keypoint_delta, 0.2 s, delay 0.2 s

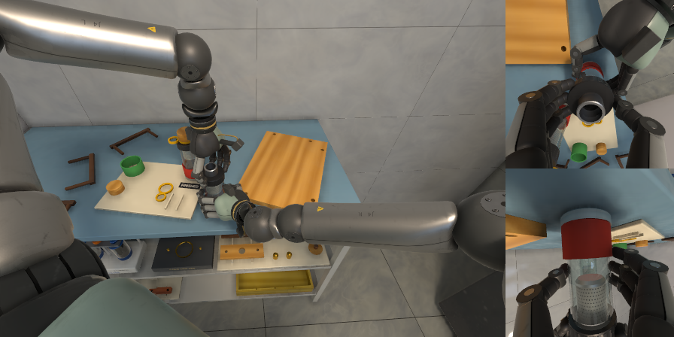R -112 508 437, -56 40 72, -79 0 -62, 55, tips 0 -37 145, 23 39 146, 0 35 147, -23 33 146. L -113 426 441, 0 100 0, -40 0 -92, 61, tips 0 41 145, 23 -31 146, 0 -38 146, -23 -31 146. Base. Camera 1384, 0 68 73, 100 0 0

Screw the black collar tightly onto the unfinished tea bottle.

R500500500488500491511500509t500533489i500486498m500479495r500480495 L501500499467500556529501444t500467491i500519495m500520496r500519495 B500500500
